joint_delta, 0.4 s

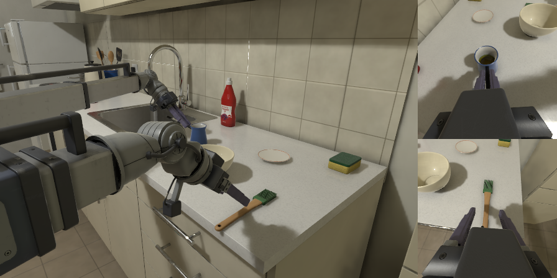R joints -14 8 37 -10 -45 14, 654 -47 71, 72 6 -70, 8 -100 0, 56. L joints 29 236 236 47 -95 -95, 877 431 75, 27 -68 -68, -93 -37 0, 10. Torso joints 657. Camera 289 -399 381, 61 72 -34, 76 -65 0

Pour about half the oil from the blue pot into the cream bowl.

R500500500501499500500 L500500500498500499490 T509
